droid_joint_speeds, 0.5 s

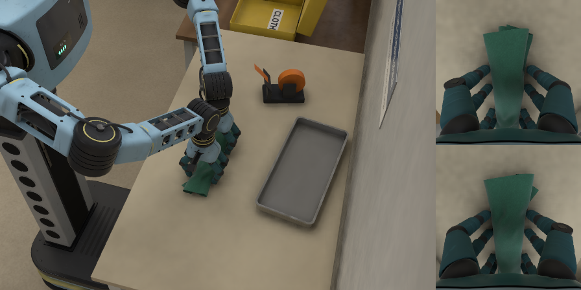R joints 78 21 -107 82 -99 68 68, 476 -65 15, 0 0 -100, -100 6 0, 56, tips 19 -36 131, 19 36 131, -19 37 131, -19 -36 131. L joints 74 17 -101 77 -102 72 61, 482 42 15, 0 0 -100, 100 -5 0, 58, tips 19 37 131, 19 -37 131, -19 -37 131, -19 37 131. Torso joints 808. Base. Camera 750 -859 1145, -18 61 -77, 96 28 0

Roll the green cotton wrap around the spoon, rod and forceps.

[0.00, 0.00, 0.00, 0.00, 0.00, 0.00, 0.00, 0.65, 0.000, 0.017, 0.000, 0.000, -0.015, 0.000, 0.000, -0.017, 0.000, 0.000, 0.015, 0.000, 0.00, 0.00, 0.00, 0.00, 0.00, 0.00, 0.00, 0.64, 0.000, -0.017, 0.000, 0.000, 0.015, 0.000, 0.000, 0.015, 0.000, 0.000, -0.015, 0.000, 0.000, 0.000, 0.000, 0.000]
